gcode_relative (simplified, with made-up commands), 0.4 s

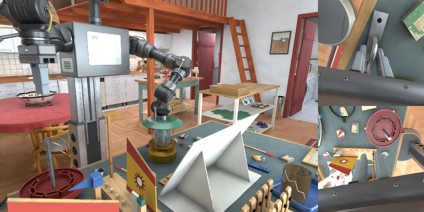R 478 -448 401, 0 0 -100, -99 -10 0, 15. L 395 161 14, 0 0 -100, 99 11 0, 21. Base. Camera 1078 -662 490, -62 75 -24, 77 64 0

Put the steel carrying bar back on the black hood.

T2 G91 G1 X-0.4 Y-0.3 Z29.0 A0.0 B0.0 C0.0 S0.0
